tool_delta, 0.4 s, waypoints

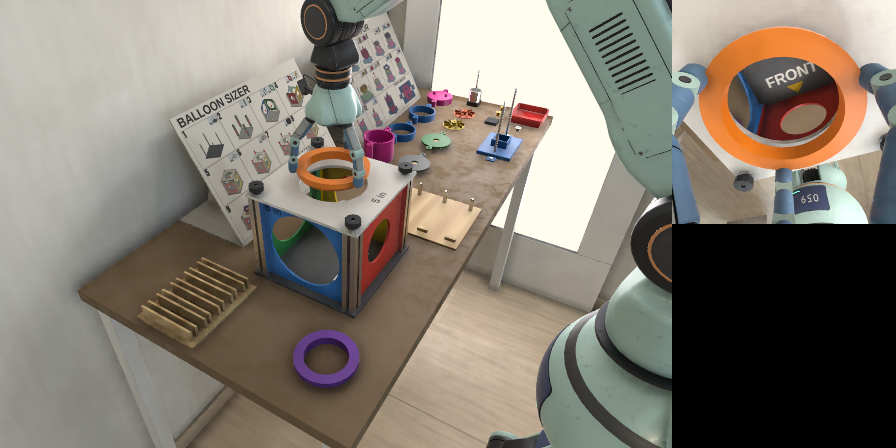R -6 455 786, 0 100 0, 99 0 11, 127, tips 0 -72 148, 62 35 148, -62 35 148. Base. Camera 690, 0 60 80, 100 0 0

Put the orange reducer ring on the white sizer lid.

R498500510500500500485t500509501i488493502m512493503 B500500500
